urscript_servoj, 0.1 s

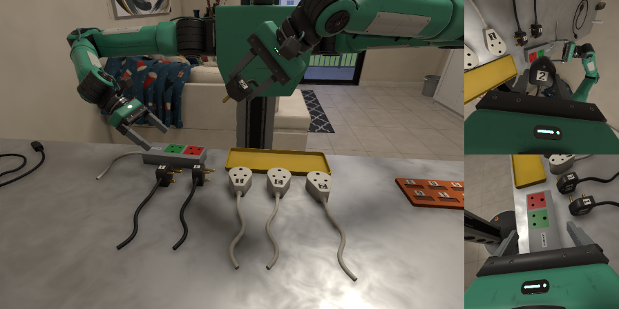R joints 110 98 -124 126 -56 53 -68, 394 -332 74, 14 73 -67, 98 -19 0, 104. L joints 100 24 -88 94 -47 63 -141, 523 -83 260, -29 -65 -70, -30 -63 72, 49. Torso joints 547. Camera 1086 -104 409, -87 -1 -50, 0 100 -1
servoj([1.9227, 1.7082, -2.1729, 2.2031, -0.9831, 0.9319, -1.1863]) # right
rq_move(15) # right
servoj([1.7445, 0.4208, -1.5428, 1.6405, -0.8186, 1.0970, -2.4668]) # left
rq_move(141) # left
set_torso([0.547])

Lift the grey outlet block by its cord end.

servoj([1.7327, 0.4041, -1.5264, 1.5990, -0.7774, 1.1701, -2.5368]) # left
rq_move(163) # left
